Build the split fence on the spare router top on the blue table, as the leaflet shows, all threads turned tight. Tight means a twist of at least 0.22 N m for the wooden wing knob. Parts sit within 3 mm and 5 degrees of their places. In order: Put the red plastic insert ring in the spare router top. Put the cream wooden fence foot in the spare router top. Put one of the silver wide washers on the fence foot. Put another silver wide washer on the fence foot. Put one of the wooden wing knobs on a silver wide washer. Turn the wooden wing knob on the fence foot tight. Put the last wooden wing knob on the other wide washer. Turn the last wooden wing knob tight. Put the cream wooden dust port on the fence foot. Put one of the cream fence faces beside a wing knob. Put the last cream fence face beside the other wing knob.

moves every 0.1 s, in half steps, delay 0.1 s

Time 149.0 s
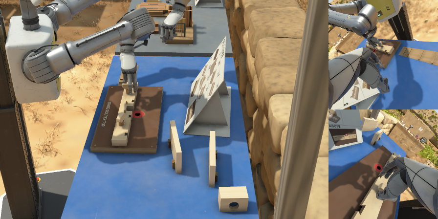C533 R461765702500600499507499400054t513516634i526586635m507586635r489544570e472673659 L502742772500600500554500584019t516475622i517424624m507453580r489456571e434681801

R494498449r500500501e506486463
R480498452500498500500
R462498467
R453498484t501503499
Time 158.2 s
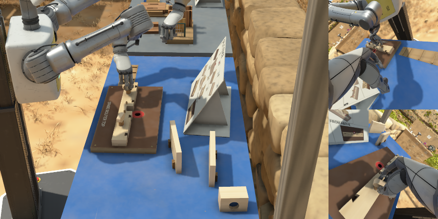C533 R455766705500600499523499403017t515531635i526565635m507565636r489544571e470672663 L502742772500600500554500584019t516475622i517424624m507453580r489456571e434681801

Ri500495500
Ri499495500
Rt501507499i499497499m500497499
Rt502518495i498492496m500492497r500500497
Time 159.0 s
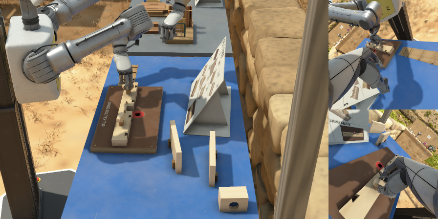C533 R455766705500600499523499403013t516533634i526560635m506563634r489544568e470672663 L502742772500600500554500584019t516475622i517424624m507453580r489456571e434681801

Rt502521493r500500497
Rt502521493r500501497
R497498498501516498500t501521493r500501497
R497498498501544498500t501521493r500501497
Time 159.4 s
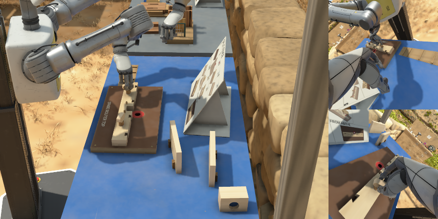C533 R455766705500600499523499403013t516532634i525560636m506563635r489544565e470672663 L502742772500600500554500584019t516475622i517424624m507453580r489456571e434681801

R496498499502562501500t501521493r500501497
R496498499502570501500t501523492i498488495m500490495
R496498499500572500500t502526491i497486494m500488494r500501498
R496498499500570500500t502528489i497485493m499487493r500501499
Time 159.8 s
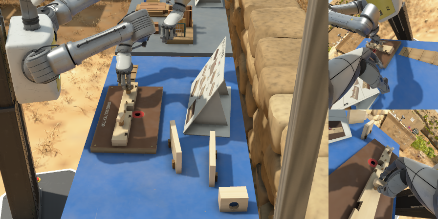C533 R455766705500600500484500401013t516533634i525560636m506563635r489545561e473676660 L502742772500600500555500584019t516475622i517424624m507453580r489456571e434681801

R496498499502570501500t502527490i497486494m499488494e516516463
R497498498502570501500t501521493i498489496m499490496
R496498499500570500500t501521493
R497498501500570500500t501521493
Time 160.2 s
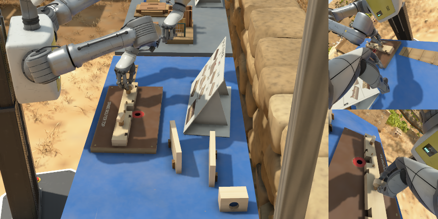C533 R454766705500600499437499422013t516532634i526560635m507563635r489546560e476680653 L502742772500600500554500584019t516475622i517424624m507453580r489456571e434681801

R498498499503572499500t501525491i497489495m499488494
R498498499503572499500t501528490i497488495m499487494
R498498499502570501500t502531488i497486494m499485492
R498498499502570501500t502531488i497487494
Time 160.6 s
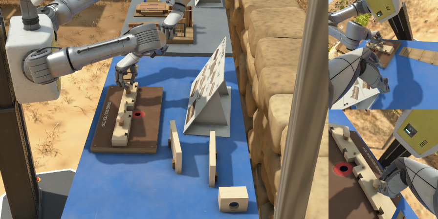C533 R454766706500600500407500464013t515532634i525559635m507564635r489546560e479682642 L502742772500600500554500584019t516475622i517424624m507453580r489456571e434681801

R498500499500572500500t502531488i497488495
R498500499500572500500t502531488m499484492e502494438
R500498500503572499500t502531488
R501500498503574499500t502532488i498490496
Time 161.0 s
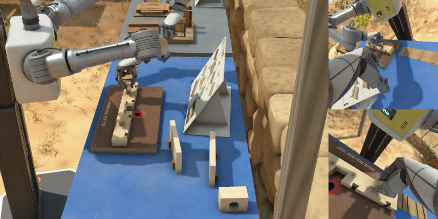C533 R454766706500600499401500513014t515531634i525558635m508565635r489546560e480681630 L502742772500600500554500584019t516475622i517424624m507453580r489456571e434681801

R499500497502560501500t502532488m497481491
R499500497500532500500t502532488
R498500496t502532487
R498500496t502533487i498491496
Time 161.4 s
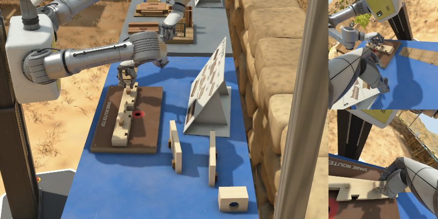C533 R454766707499600500413499549016t515530634i525558635m510567636r489546560e480679621 L502742772500600500554500584019t516475622i517424624m507453580r489456571e434681801

Rt502533487
Rt501517495i499495498m497489495
R498498496t500501500i500500501m500499500
Rt500499500i500501500m500501500
hold
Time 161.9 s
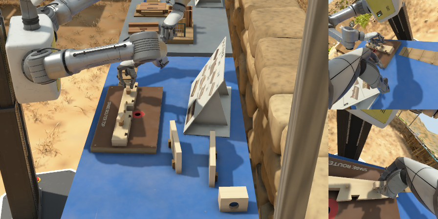C533 R454766706499600500413500549017t515529635i525558635m510568636r489546560e479679621 L502742772500600500554500584019t516475622i517424624m507453580r489456571e434681801

Rt500501499i500501499m500500499
Rt500500499i500501500m500501500
Rt500497499i500506500m500504499
Rt499495499i500513500m498507499r500498505
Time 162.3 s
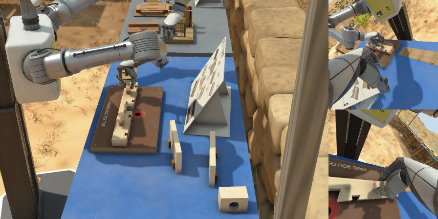C533 R454766706499600500413500550021t515527634i526560635m511570636r489546560e479679620 L502742772500600500555500584019t516475622i517424624m507453580r489456571e434681801

R498488499t499493500i500516500m497509499
R498468499t499493500i500516501m497509500r500499506
R504446488500496500500t499492500i500513500m498509500r500499506
R512430472500490500500t499491500i500512500m499509500r500499506
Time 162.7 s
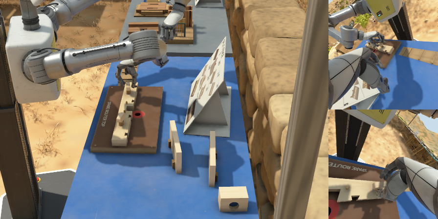C533 R455763706500600500414500550041t514520634i525576635m508579635r489544565e479677620 L502742772500600500555500584019t516475622i517424624m507453580r489456571e434681801

R527438448500482500500t498490500i500511500m499510500
R542466422500474500500t498490500i500511500m500510500
R553490406500466500500t499494500m500507500
R557500401500464500500t500498500
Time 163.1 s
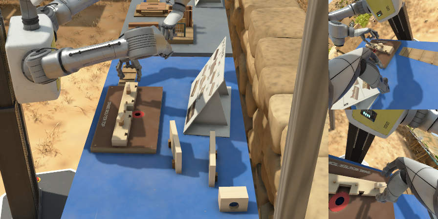C533 R460752697500600500408500540065t512509634i526591635m507591635r489543571e476672611 L502742772500600500554500584019t516475622i517424624m507453580r489456571e434681801

R556502402497464501500e493508461
R554500401497464501500e491504467
R554500401497464501500e492504470
R555502400498464499500
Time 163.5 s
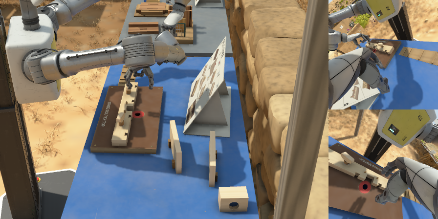C533 R472752676499600501401499515071t511507634i525594635m507595635r489543571e474674600 L502742772500600500554500584019t516475622i517424624m507453580r489456571e434681801

R556502402497466498500
R556502402496464499500
R556500402496464499500
R554500401497464501500
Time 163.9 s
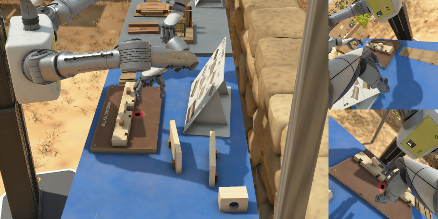C533 R484752656500600501401500490071t511507634i525594635m507595635r489543571e472675592 L502742772500600500554500584019t516475622i517424624m507453580r489456571e434681801

R554500401498464499500e493498485
R554500401497464498500
R556500402497464498500
R556500402497464498500
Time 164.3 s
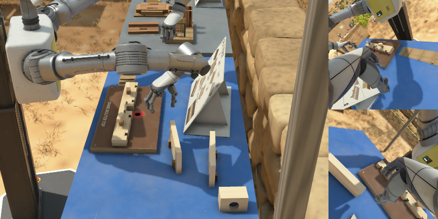C533 R496752636499600501406500465071t511507634i525594635m507595635r489543571e469674587 L502742772500600500554500584019t516475622i517424624m507453580r489456571e434681801

R554500401497466498500
R554500401496464499500
R554500401496464499500
R554500401498464499500e496498495
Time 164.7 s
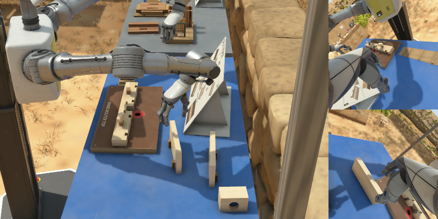C533 R509752615499600501418500442071t511507634i525594635m507595635r489543571e467675582 L502742772500600500554500584019t516475622i517424624m507453580r489456571e434681801

R556500402498464499500
R556498402497464498500
R553498403497464498500
R554500401498464496500
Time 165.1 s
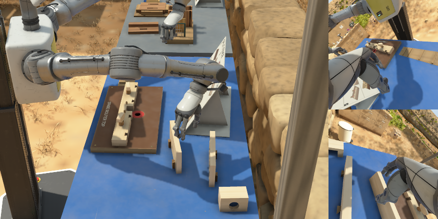C533 R521752595499600501436500424071t511507634i525594635m507595635r489543571e465674580 L502742772500600500554500584019t516475622i517424624m507453580r489456571e434681801

R554500401498464496500
R554500401497464498500
R556498402497464498500
R555498404498464496500
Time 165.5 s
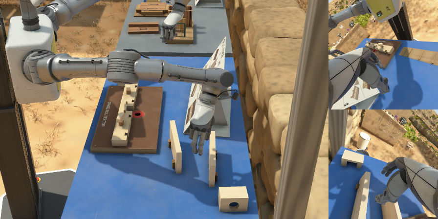C533 R533753575499600501457500410071t511507634i525594635m507595635r489543571e464676577 L502742771500600500554500584019t516475622i517424624m507453580r489456571e434681801

R553498403498464496500
R553498403497464498500
R553506406498466499500
R550518413498468496500
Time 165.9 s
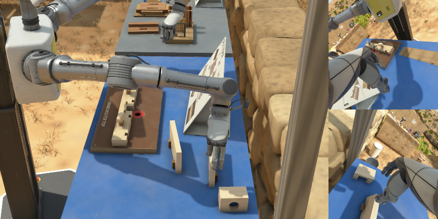C533 R545753554499600501481500402071t511507634i525594635m507595635r489543571e465681575 L502742771500600500554500584019t516475622i517424624m507453580r489456571e434681801

R539536430498474496500
R524554456498482496500
R510560478498490496500
R503552492
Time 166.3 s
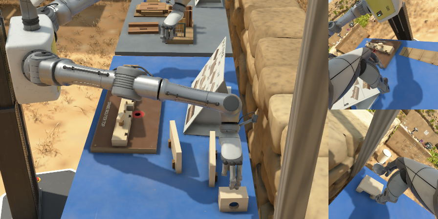C533 R553760540499600501499501400071t511507634i525594635m507595635r489543571e468692577 L502742771500600500554500584019t516475622i517424624m507453580r489456571e434681801

R498532499
R496512502
R496500502
hold
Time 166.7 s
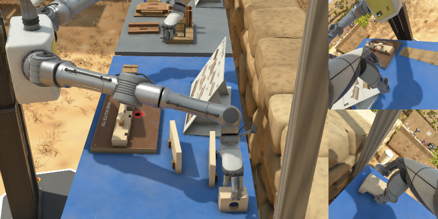C533 R554768538500600500501500400071t511507634i525594635m507595635r489543571e469697577 L502742771500600500555500584019t516475622i517424624m507453580r489456571e434681801

hold
R498512506
R499526509
R497532508
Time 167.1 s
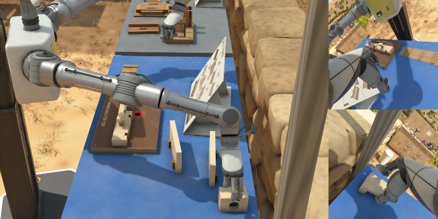C533 R555770539500600500501500400071t511507634i525594635m507595635r489543571e469697578 L502742771500600500554500584019t516475622i517424624m507453580r489456571e434681801

R495528504
R496514502
hold
hold
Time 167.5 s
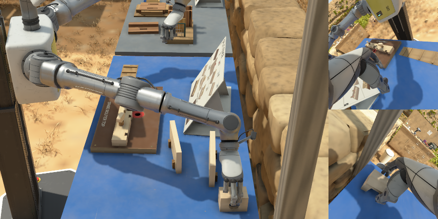C533 R555775539500600500501500400071t511507634i525594635m507595635r489543571e470701579 L502742771500600500555500584019t516475622i517424624m507453580r489456571e434681801

hold
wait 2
R494496505
hold
hold
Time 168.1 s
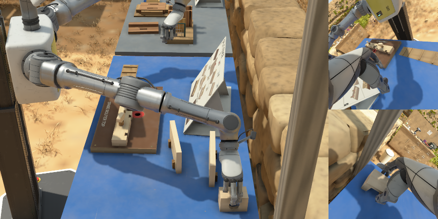C533 R555775540500600500501500400071t511507634i525594635m507595635r489543571e470701579 L502742771500600500554500584019t516475622i517424624m507453580r489456571e434681801

hold
Rt501504500i500496500m500497500
R496496502t501506500i500494500m500495500
Ri500494500
Rt501505500i500495500m500495500
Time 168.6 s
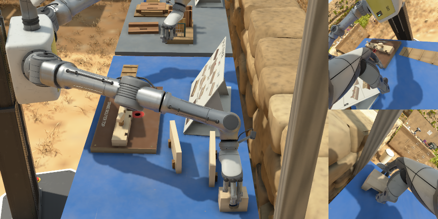C533 R555775540500600500501500400063t512511634i525590635m507591635r489543571e470701578 L502742771500600500554500584019t516475622i517424624m507453580r489456571e434681801

Rt501504500i500495500m500495500
Rt501504500i500495500m500495500
Rt501504500i500501500m500495500
Rt500499500m500495500
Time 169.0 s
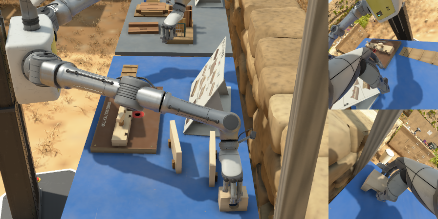C533 R555775540500600500501500400054t513515634i526585635m507586635r489543571e470701578 L502742771500600500555500584019t516475622i517424624m507453580r489456571e434681801

Rt500504500i500498500m500498500
Rt501513499i500492500m500494499r500500498
Rt502523497i499488499m499491498r500500497
Rt502524496i499489499m499490497r500500497
Rt502524495i499487498m499488497r500500497
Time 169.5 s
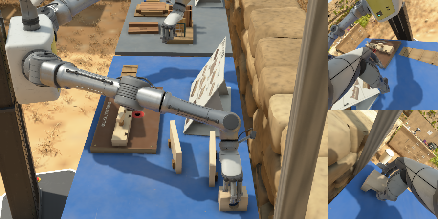C533 R555775540500600500501500400051t513517634i526584635m507584636r489543569e470701579 L502742771500600500554500584019t516475622i517424624m507453580r489456571e434681801

Rt502524495m500487497r500500497
Rt502524495r500500497
Rt501524495r500500497
Rt501524495r500501497
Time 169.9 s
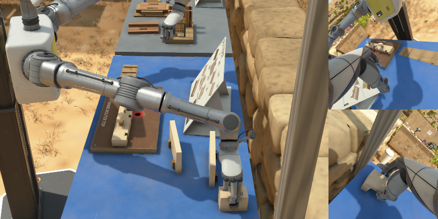C533 R555775540500600500501500400050t513517634i526584635m507584635r489543565e470701579 L502742771500600500554500584019t516475622i517424624m507453580r489456571e434681801

R496486502t501524495r500501497
R496468502t501524495
R496448502t501524495r500501498
R495434504t501524495
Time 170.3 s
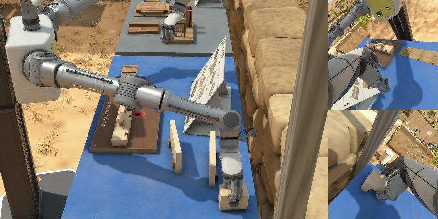C533 R555772540500600500501500400050t513517634i526584635m507584636r489544562e469699578 L502742771500600500555500584019t516475622i517424624m507453580r489456571e434681801

R494430505t501524495r500501499
R494428505t501524495r500502499
R490428510500504500500t501524495
R485426519500506500500t501524495
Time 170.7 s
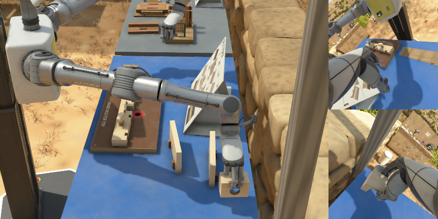C533 R554758540500600500501500400050t513517634i526584635m507584636r489546560e468691577 L502742771500600500554500584019t516475622i517424624m507453580r489456571e434681801

R473428532499512502500t501524495e491450506
R459436552499518502500t501524495e485444504
R446452570500524500500t501524495e484450499
R437470583502528501500t501524495e486460500
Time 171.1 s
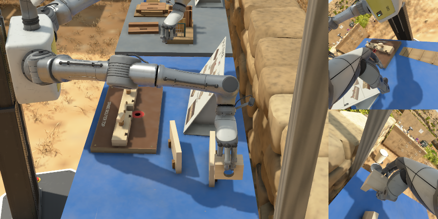C533 R548744548501600499491499400050t513517634i526584635m507584636r489547560e464679575 L502742771500600500555500584019t516475622i517424624m507453580r489456571e434681801

R433484590501530503500t501524495
R431494593501532503500t501524495
R429496595501534503500t501524495
R428496596502534504500t501524495
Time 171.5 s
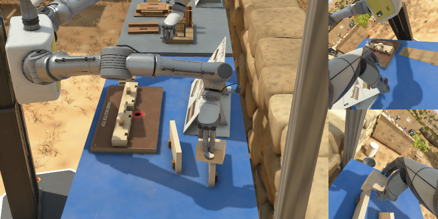C533 R535742566501600499469499405050t513517634i526584635m507584636r489547560e459670573 L502742771499600500554500584019t516475622i517424624m507453580r489456571e434681801

R430496597503532502500t501524495
R430496597503532502500t501524495
R428498596502534504500t501524495
R429498595502534504500t501524495e514496519
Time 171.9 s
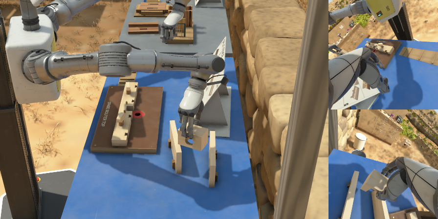C533 R520741586501600499448500415050t513517634i526584635m507584636r489547560e458668573 L502742771500600500555500584019t516475622i517424624m507453580r489456571e434681801

R429498595501532503500t501524495e512494521
R428496596501532503500t501524495
R428496596502534504500t501524495
R429498595503534502500t501524495
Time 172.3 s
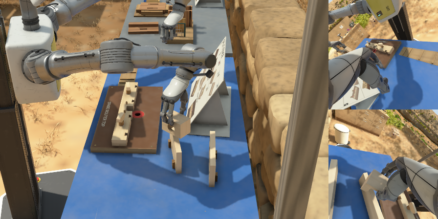C533 R506741605501600499429500429050t513517634i526584635m507584636r489547560e459666576 L502742772500600500555500584019t516475622i517424624m507453580r489456571e434681801

R429498595503534502500t501524495
R429498595503534502500t501524495e516498526
R429498595503532502500t501524495
R429496595502532501500t501524495
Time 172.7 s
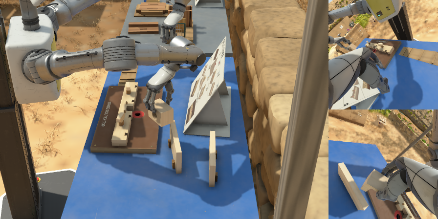C533 R491741625501600499415500448050t513517634i526584635m507584636r489547560e461666579 L502742771500600500555500584019t516475622i517424624m507453580r489456571e434681801

R428496596501534503500t501524495
R429496595503534502500t501524495
R429498595503534502500t501524495e516496533
R429498595503534502500t501524495e517494536
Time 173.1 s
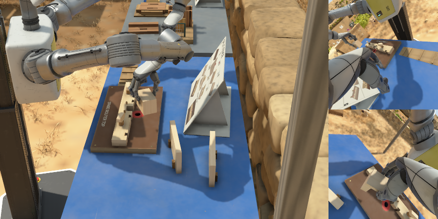C533 R477741644501600499405501469050t513517634i526584635m507584636r489547560e464665584 L502742772500600500554500584019t516475622i517424624m507453580r489456571e434681801

R429498595503532502500t501524495e517496539
R428498593503532502500t501524495e517498539
R432506587503532502500t501524495e519502540
R441522578503528502500t501524495
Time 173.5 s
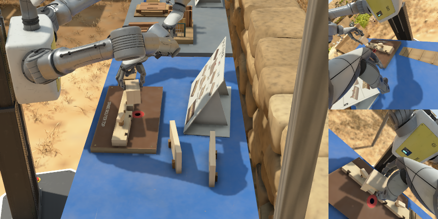C533 R462741663500600499400500492050t513517634i526584635m507584636r489547560e467663592 L502742772500600500555500584019t516475622i517424624m507453580r489456571e434681801

R453540560503522502500t501524495
R472552537504514501500t501524495
R486556517t501524495
R492548504t501524495i498487498
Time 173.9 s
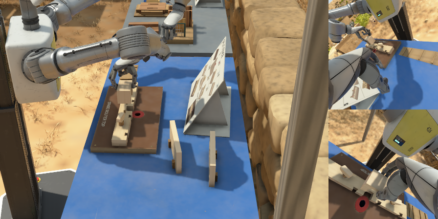C533 R455750674500600499400500505050t513517634i526584635m507584636r489547560e471665600 L502742772500600500554500584019t516475622i517424624m507453580r489456571e434681801

R494534501502502501500t501524495
Rt501524495
Rt501524495
R498498499t501524495
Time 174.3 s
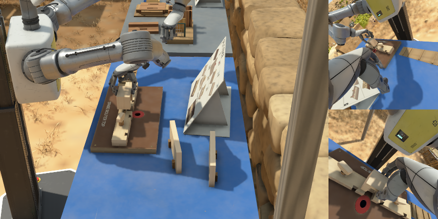C533 R454756675500600500400500506050t513517634i525584635m507584636r489547560e473670601 L502742772500600500555500584019t516475622i517424624m507453580r489456571e434681801

Rt501524495
Rt501524495
Rt501524495
R499500497t501524495
Rt501524495
Rt501524495
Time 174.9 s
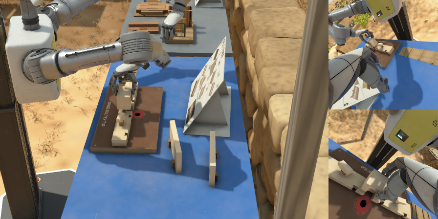C533 R454756674500600500400500506050t513517634i525584635m507584636r489547560e473670601 L502742772500600500554500584019t516475622i517424624m507453580r489456571e434681801

Rt501524495
R498498499t501524495
Rt501524495
R498502499t501524495
R498508499498498499500t501524495
R498512499t501524495
R500512500t501524495
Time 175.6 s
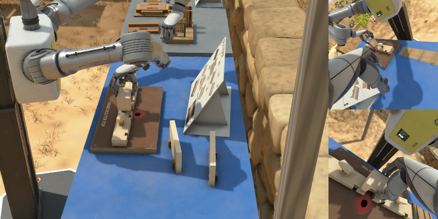C533 R454758674500600499400500506050t513517634i525584635m507584636r489547560e473671601 L502742772500600500554500584019t516475622i517424624m507453580r489456571e434681801

R498510499t500524495
R498510499t500524495
R497510498t500524495
R498510499t500524495
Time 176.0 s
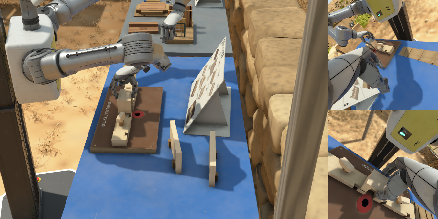C533 R455760674500600499400500506050t513517634i525584635m507584636r489547560e474672602 L502742772500600500555500584019t516475622i517424624m507453580r489456571e434681801

R498506499t500524495
Rt500524495
Rt500524495
Rt500524495
Rt500521496i499489498m500489497
Rt500510499i500495500m500495499
Rt500499500i500501500m500500501
Rm500501500
Ri500501500
R498498499t500499500i500501500m500501499
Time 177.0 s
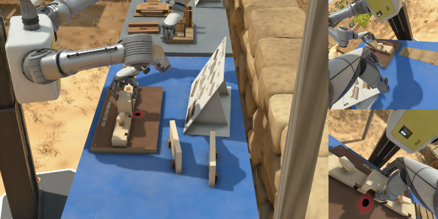C533 R455762674500600499400500506054t513515634i526586636m507586636r489547560e475673602 L502742772500600500554500584019t516475622i517424624m507453580r489456571e434681801

Rt500499500i500502500m500502500
R498484499t499495500i500505500m500506500r500499502
R498468499t499494500i500507500m500507500r500498505
R510456482i500505500m500505500r500499506e486474485
R527456461500498500500r500499506
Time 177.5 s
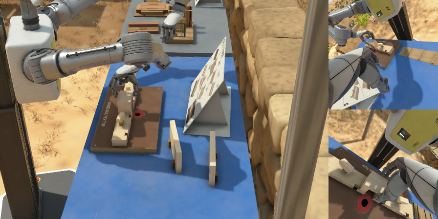C533 R455757674500600499400500505065t512510634i526592636m507592636r489545563e474671601 L502742772500600500555500584019t516475622i517424624m507453580r489456571e434681801

R543470438500496500500r500499505
R555490424500494500500r500498505
R561502416500494500500
R562506414497494501500
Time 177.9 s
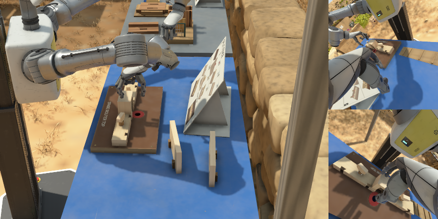C533 R465752661500600500400500502068t512509634i526593636m507593636r489544570e469668592 L502742772500600500554500584019t516475622i517424624m507453580r489456571e434681801

R562506414497494501500
R563506417498494499500e486508471
R561506416498494499500e489506478
R561506416498494499500
